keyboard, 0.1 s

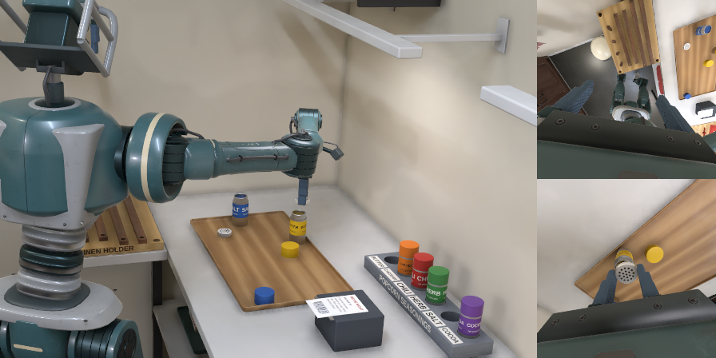R 121 795 2018, -1 100 -1, -13 -1 -99, 36. L -461 416 1991, 0 100 0, 97 0 -23, 110. Base. Camera 933, 1 35 94, 100 -4 0

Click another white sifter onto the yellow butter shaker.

R> r1 w1 x36
